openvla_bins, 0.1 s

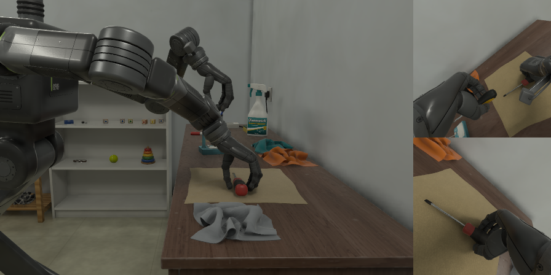R 89 126 899, -2 98 18, 100 0 8, 36, tips 15 20 125, 22 71 125, 4 72 126, -12 70 122, -28 69 109. L 35 -94 1028, -2 98 18, -100 -1 -2, 17, tips 14 -28 124, 21 -61 126, 4 -59 125, -13 -57 122, -27 -56 109. Base. Camera 1108, 1 -98 -18

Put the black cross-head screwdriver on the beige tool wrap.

128 128 128 128 128 128 123 128 128 128 128 128 128 128 128 128 128 128 128 128 129 128 128 128 128 128 128 128 5 128 128 128 128 128 128 128 128 128 128 128 128 128 128 128 128 128 128
